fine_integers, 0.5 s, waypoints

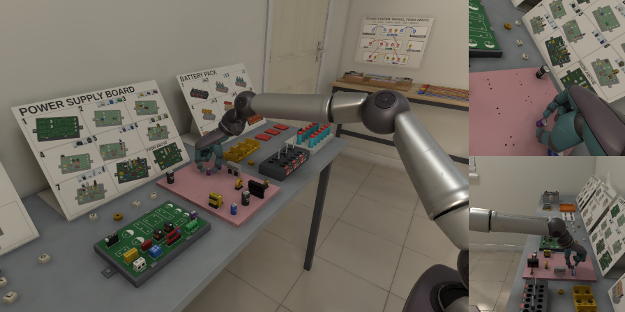R 744 -22 815, 1 0 -100, 77 64 0, 11, tips 15 28 124, 15 65 125, 6 44 75, -10 41 66, -22 39 60. Base. Camera 182 515 1251, 58 -68 -45, -76 -65 2
74442,-2182,81488,13358,28368,36,1110,1535,2825,12416,1524,6496,12531,609,4374,7461,-970,4059,6587,-2162,3911,5959,0,0,0

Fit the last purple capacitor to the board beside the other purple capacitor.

74407,-2119,81457,13361,28373,39,0,1467,3551,12418,1549,5585,12545,601,4375,7373,-1009,4065,6547,-2126,3908,5938,-7,0,1
